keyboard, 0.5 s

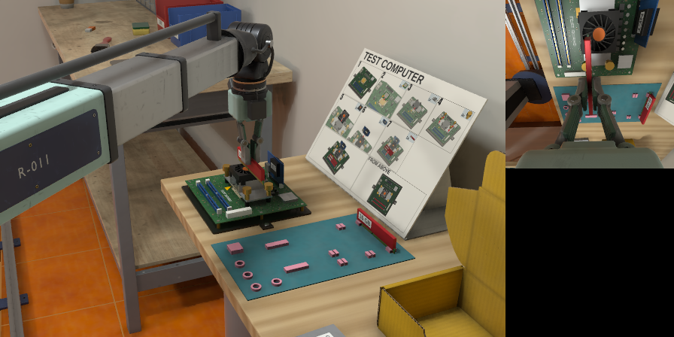R -7 497 1144, 0 100 0, 93 0 38, 6. Base. Camera 628, 0 42 91, 100 1 0

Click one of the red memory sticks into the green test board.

> a51 f25 w29 x6
